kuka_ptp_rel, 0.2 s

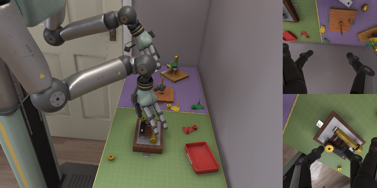R joints 13 1 -53 88 66 -102 33, 423 -13 83, 1 0 -100, 69 -73 0, 30, tips 0 -24 145, 23 103 129, 0 23 147, -23 102 129. L joints -20 3 1 133 -17 -78 -72, 456 225 223, 57 -1 -82, 0 100 -1, 92, tips 0 56 145, 23 -102 129, 0 -54 147, -23 -102 129. Torso joints 924. Base. Camera 465 -706 666, -7 83 -56, 99 10 3

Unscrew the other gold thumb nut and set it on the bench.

R: PTP_REL {A1 0.10, A2 -0.01, A3 -0.23, A4 -0.18, A5 0.94, A6 -0.02, A7 23.19}
L: GRIP(92.8)
